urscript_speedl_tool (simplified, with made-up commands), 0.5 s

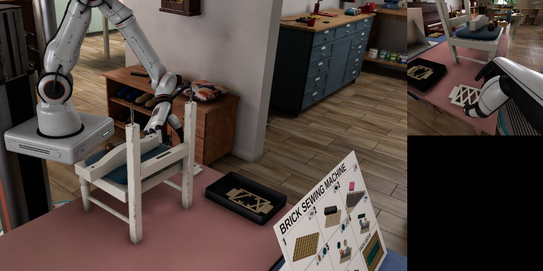R -62 664 1224, 49 81 -32, -55 0 -84, 58, tips 21 12 176, 21 121 178, 9 62 106, -14 57 94, -30 56 85. Base. Camera 1460, 2 44 90, 100 -5 0

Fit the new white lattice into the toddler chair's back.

speedl(in_tool([-0.002, -0.004, -0.001, 0.00, 0.00, 0.00]), a=5)
rq_move(146)
set_thumb([0.000, 0.000, 0.000])
set_index([0.000, 0.000, 0.000])
set_middle([0.000, 0.000, 0.000])
set_ring([0.000, 0.000, 0.000])
set_little([0.000, 0.000, 0.000])
set_base([0.000, 0.000, 0.000])
